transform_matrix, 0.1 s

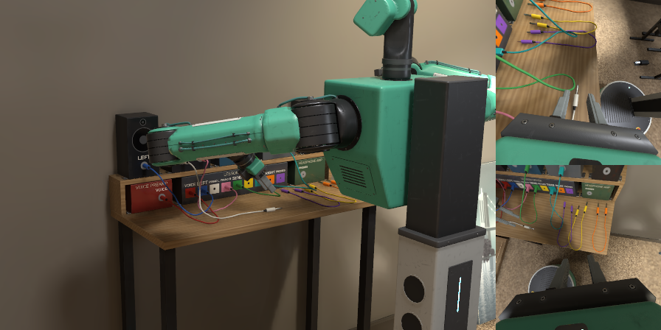R 433 -332 282, 44 16 -88, 34 -94 0, 37. L 562 22 84, -9 -63 -77, -99 13 0, 34. Base. Camera -1108 1249 632, 80 -55 -22, -56 -83 1
right matrix: 0.833 0.337 0.439 0.433 0.298 -0.942 0.157 -0.332 0.467 0.000 -0.885 0.282; gripper: 0.037
left matrix: -0.102 -0.991 -0.086 0.562 -0.763 0.133 -0.632 0.022 0.638 0.001 -0.770 0.084; gripper: 0.034
base: 0.000 0.000 0.000

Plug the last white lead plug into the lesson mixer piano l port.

right matrix: 0.833 0.337 0.440 0.433 0.298 -0.942 0.157 -0.332 0.467 0.001 -0.884 0.282
left matrix: -0.102 -0.991 -0.085 0.562 -0.764 0.133 -0.632 0.022 0.637 0.001 -0.771 0.079
